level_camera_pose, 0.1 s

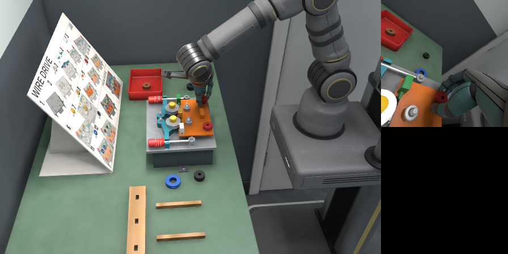R 35 659 882, 0 100 0, 39 1 92, 25, tips 14 20 105, 20 57 105, 5 58 105. Base. Camera 1583, 0 66 76, 100 0 0
R509665471500600500539501592025t500500500i500500500m500500500 B500500500

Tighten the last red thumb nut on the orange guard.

R509664471499600500467500595031t500498500i500504500m500504500
